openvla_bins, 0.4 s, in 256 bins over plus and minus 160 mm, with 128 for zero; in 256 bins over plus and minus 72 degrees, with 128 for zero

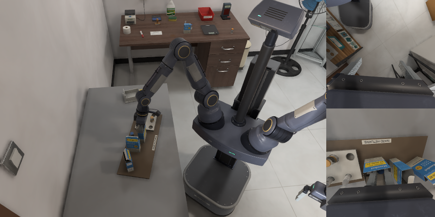R -125 128 1263, -9 81 57, -11 56 -82, 20. L 565 368 807, 0 68 73, 81 43 -40, 110. Base. Camera 1930, 0 -68 -73

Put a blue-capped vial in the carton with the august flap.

128 128 128 128 128 128 80 128 128 128 128 128 128 255 128 128 128
